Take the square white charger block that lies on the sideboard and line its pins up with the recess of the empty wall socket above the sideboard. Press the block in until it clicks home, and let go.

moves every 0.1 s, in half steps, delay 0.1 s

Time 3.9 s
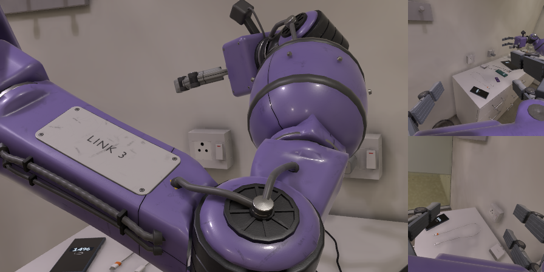C515 R501535468448524582584499554128e505551344 L338512471591520538542473413128e259562396

hold
R503504505495502499500
R506512510485506497500
R510524522476508498500
R514534531470512497500
R523546542466514494500
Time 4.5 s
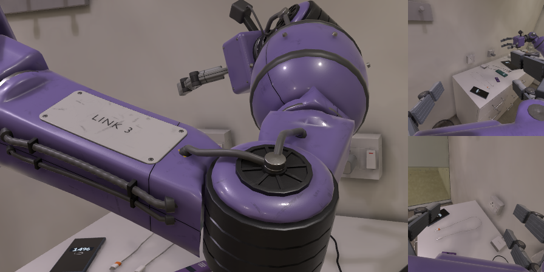C515 R503539473453538580587506548128e511540346 L338512471591519538542473413128e259562396

R525556550465516493491
R528562555466516494500
R528564555468518493489
R530566554467518491500
R527566554469520490489
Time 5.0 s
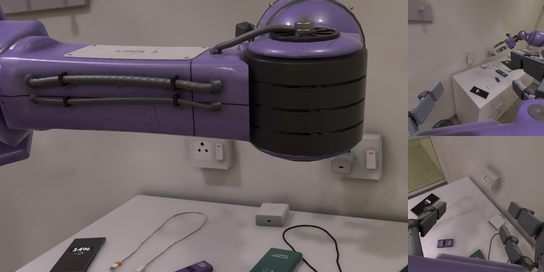C515 R510556487468565569594514531111e521519361 L338512471591520538542473413128e259562396

R526566552469520490500
R527568549469520490489e514454591
R527568549471522489500e509468594
R526568548471524489490e503466600
R525570546472524488500e496458607
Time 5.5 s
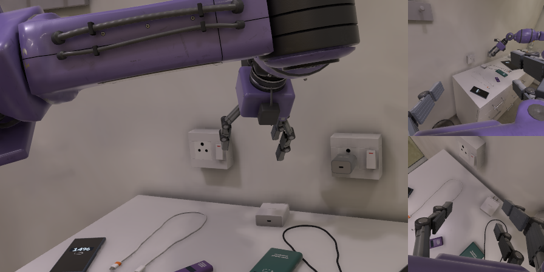C515 R517573500484583553599512511091e524509381 L338512471591520538542473413128e259562396

R523574542472524488500
R518576538471524487500e479472614
R517574532473524486500e472478614
R514564524480526489500e466474604
R509552516484530493500e463472587
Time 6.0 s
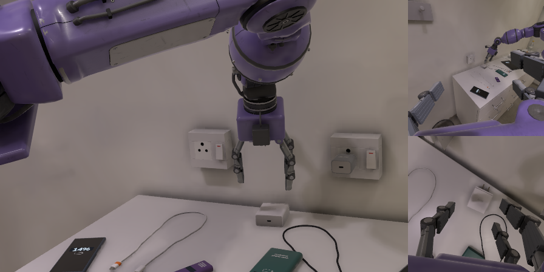C515 R523594510503595531599501486085e520500412 L338512471591520538542473413128e259562396

R506542506489530497500
R503528505498524501500
R503516501501514502500
R502506499501506502500
R498500501
